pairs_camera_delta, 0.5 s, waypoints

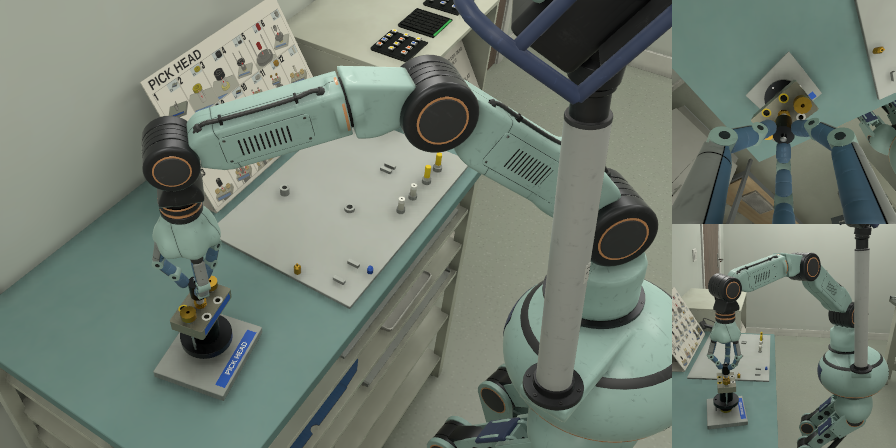R -214 87 1113, -1 71 71, 100 5 -4, 20, tips 0 -19 146, 15 9 146, -16 8 146. Base. Camera 1041, 1 -71 -70

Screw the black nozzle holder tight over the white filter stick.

position x=+0 y=+4 z=+4 rotation rx=+0.0 ry=-0.4 rz=+0.4 grip=-14 thumb thumb_x=+0 thumb_y=+8 thumb_z=-3 index index_x=-10 index_y=-6 index_z=-5 middle middle_x=+9 middle_y=-6 middle_z=-5 | base forward=+0 left=+0 turn_left=+0.0
